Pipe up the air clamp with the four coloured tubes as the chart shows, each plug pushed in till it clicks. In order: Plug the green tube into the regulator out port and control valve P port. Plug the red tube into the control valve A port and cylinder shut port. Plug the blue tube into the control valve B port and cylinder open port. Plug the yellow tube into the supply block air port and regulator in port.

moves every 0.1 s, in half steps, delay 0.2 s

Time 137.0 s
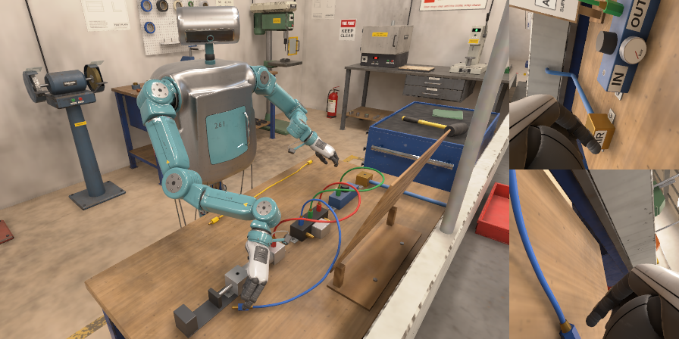C526 R487653383458588477509479403010t515529623i516564624m507543574e440608452 L576639551542581540427504568018t515476624i515429625m506457574e545600621

R500508500i499504501
R500504500m500500501
Rt501495502
Rt501498502i500498500
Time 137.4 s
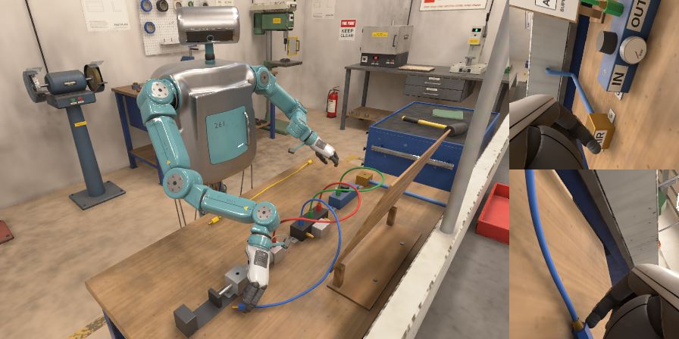C526 R487656383458588477510479403008t515531623i516565625m507543574e440608452 L576639551542581540427504568018t515476624i515429625m506457574e545600621

Rt501501501i500495500
Rt501502501
Rt501503500i501495500
Rt501503500i501495500
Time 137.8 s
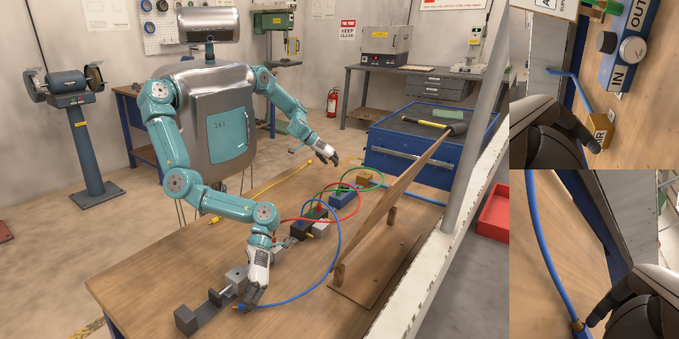C526 R487656383458588477510479403007t514531624i515564625m507543574e440608452 L576639551542581540427504568018t515476624i515429625m506457574e545600621

Rt501504500i501495500
Rt501502500i500497499
Rt502508498i501491497m500500498
Rt503514495i503485494m500500497
Rt502511496i502489496m500500497
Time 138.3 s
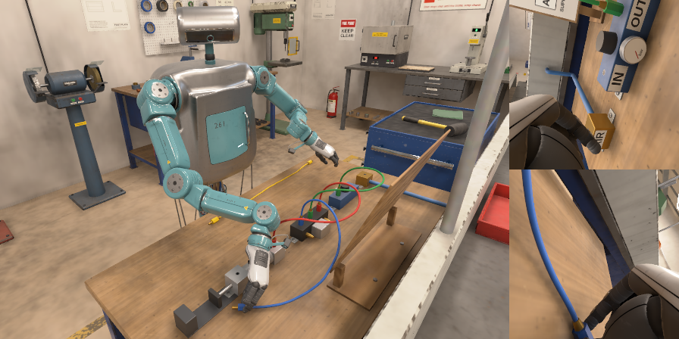C526 R487656383458588477510479403003t514533624i516560626m506543574e440608452 L576639551542581540427504568018t515476624i515429625m506457574e545600621

Rt502505498i501494498m500500497
Rm500500497
Rm500500497
hold
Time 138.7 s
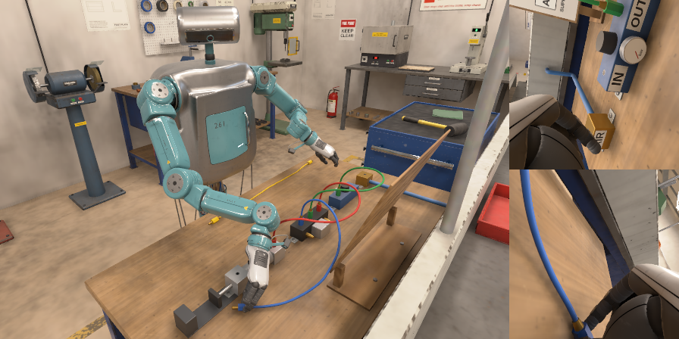C526 R487656383458588477510479403002t514534624i516560625m507544570e440608452 L576639551542581540427504568018t515476624i515429625m506457574e545600621

hold
Rt501503499i500497499
Rt500500501i500499500m500500501
Rt500499500i500501500
Rt500498500i500502500
Rt501497500i500502500
R498504500t501496500i500503500
Rt501495500i500503500
Rt501494501
Rt501494501
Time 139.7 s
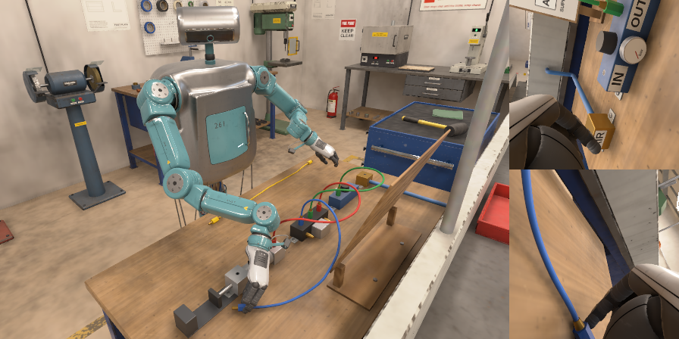C526 R487656383458588477510479403006t514533623i516563625m507544569e440608452 L576639551542581540427504568018t515476624i515429625m506457574e545600621

Rt501494501
R498504500496502500500t501494501
R498506500488504497500t502494501
R498508500488504497500
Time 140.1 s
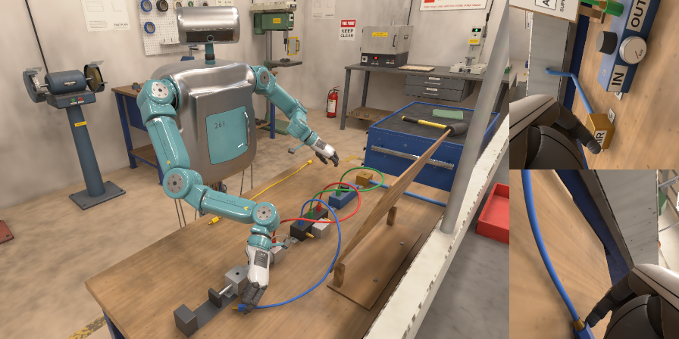C526 R487656383458588477509479403009t513530623i516565625m507544569e440608452 L576639551542581540427504568018t515476624i515429625m506457574e545600621

R498508500492502497500
Rt503500502i500495500m500500505
Rt503501501
R496510500t503502501i500495500
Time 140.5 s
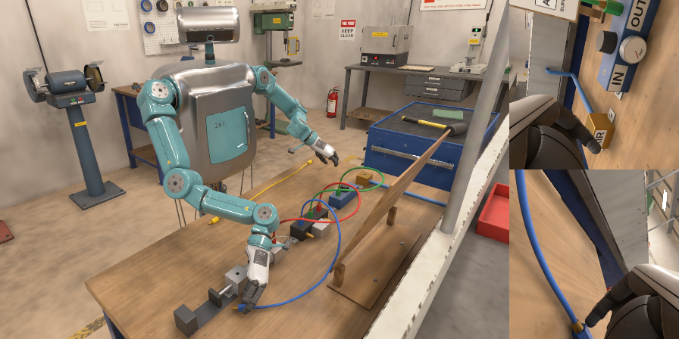C526 R487656383460587471507472404011t512528623i516565625m507544569e440609453 L576639551542581540427504568018t515476624i515429625m506457574e545600621

Rt503503501i500495500
Rt503503501i500495500
Rt503503501i500499500
Rt504502499i501495498
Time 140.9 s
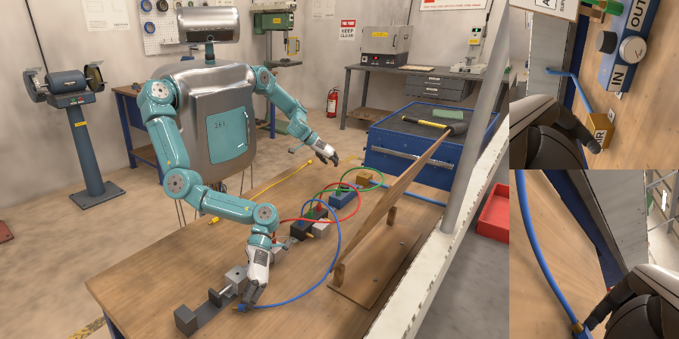C526 R487656383460587471507472404005t512532624i516559626m507544574e440609453 L576639551542581540427504568018t515476624i515429625m506457574e545600621

Rt504505498i501492497m500500498
Rm500500497
Rt503506499i501492498
Rm500500497
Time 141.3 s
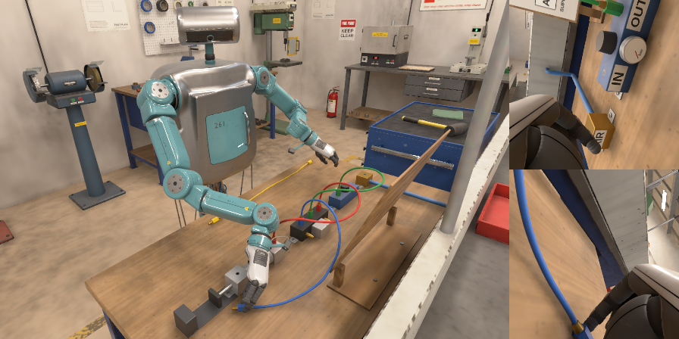C526 R487656383460587471507472404003t512533623i516558625m507544573e440609453 L576639551542581540427504568018t515476624i515429625m506457574e545600621

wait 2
R498506500t502503500i501496499
R498504500504502500500t500500499i500500499m500500501
R496502498514502504500t500499500i500501500
R499500494525504507500t500498500i500502500
R501500492533506508500t500497500i500502500
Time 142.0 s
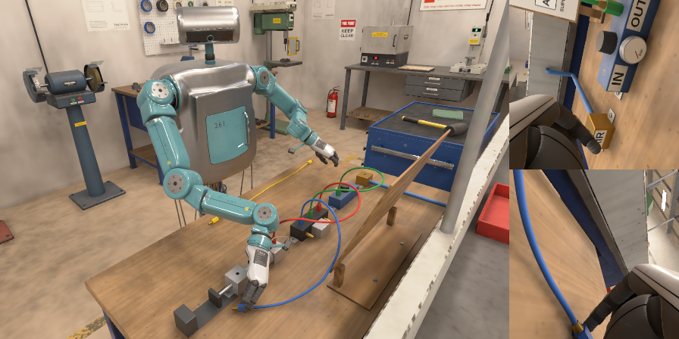C526 R487656383460587472507472404003t512533624i516558626m507544570e440609453 L576639551542581540427504568018t515476624i515429625m506457574e545600621

R503500492537506508500t500497500i499503500
R501502494535504508500t501494500i499508499m500500501
R502506496531504507500t502496501i499507500m500500502
R500504496522504504500t503499501i500505500
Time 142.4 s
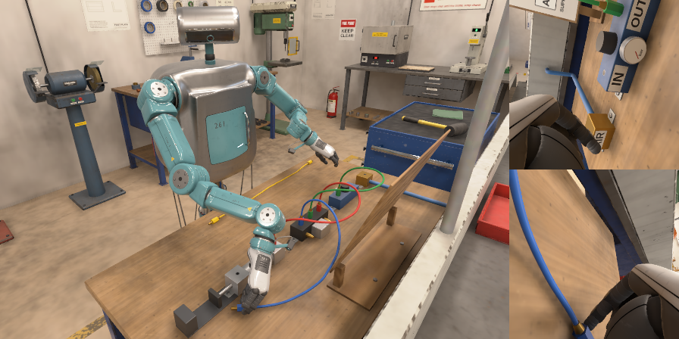C526 R487656382454589493504494400008t512530624i516561626m507544571e447602450 L576639551542581540427504568018t515476624i515429625m506457574e545600621

R500504500m499500502
Rt502501500
Ri500503501
Rm500500501
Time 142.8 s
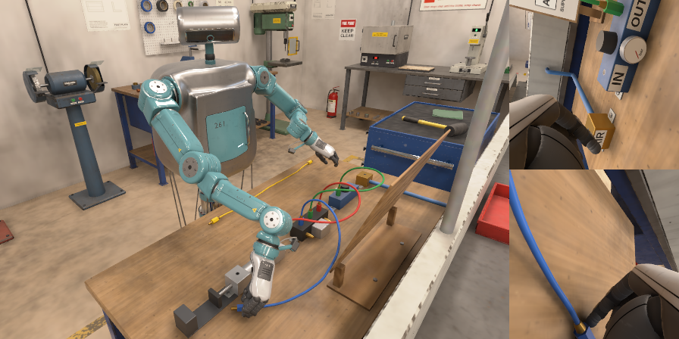C526 R487656382451587508502510401013t514527625i515565625m507544573e455593448 L576639551542581540427504568018t515476624i515429625m506457574e545600621

Rt500505500i500497501
Ri500496500
Rt500505500i501495500
R498506500502500500500t500505500i501493500
